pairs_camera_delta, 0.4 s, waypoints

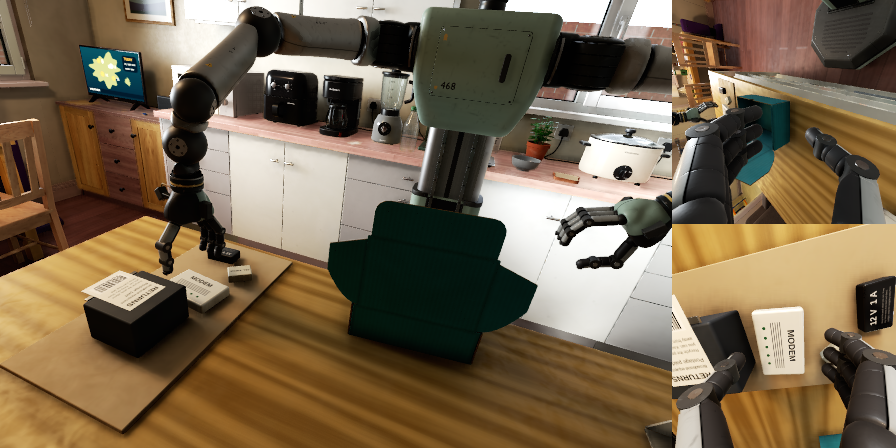R -303 67 726, -12 92 38, 46 -29 84, 91, tips 0 -55 145, 23 54 147, 0 54 147, -23 53 147. L 475 49 688, -72 47 51, 59 80 9, 49, tips 0 34 145, 23 -33 146, 0 -33 146, -23 -33 147. Base. Camera 1313, 9 -90 -43

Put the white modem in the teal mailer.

R: position x=-4 y=+13 z=+5 rotation rx=-0.3 ry=-0.6 rz=+0.2 grip=-7 thumb thumb_x=+0 thumb_y=+6 thumb_z=+0 index index_x=+0 index_y=-3 index_z=+0 middle middle_x=+0 middle_y=-3 middle_z=+0 ring ring_x=+0 ring_y=-3 ring_z=+0 | L: position x=+0 y=+0 z=+0 grip=+1 thumb thumb_x=+0 thumb_y=+1 thumb_z=+0 index index_x=+0 index_y=+0 index_z=+0 middle middle_x=+0 middle_y=+0 middle_z=+0 ring ring_x=+0 ring_y=+0 ring_z=+0 | base forward=+0 left=+0 turn_left=+0.0
